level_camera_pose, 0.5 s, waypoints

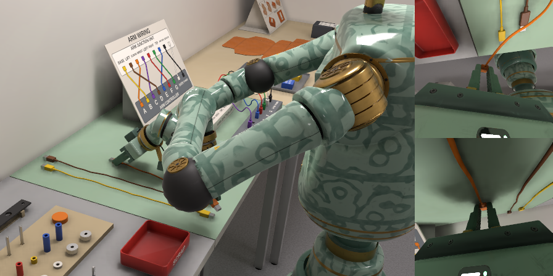R -197 714 1237, -65 70 30, -42 0 -91, 15. L 59 638 961, 25 94 -24, 72 -1 69, 15. Base. Camera 729, 3 45 89, 100 -7 0
R451678559435570530458500409015 L515659490525594476572499569015 B500500500

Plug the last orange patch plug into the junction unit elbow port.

R459658561435570529500539408000 L501655498496600498555504583000
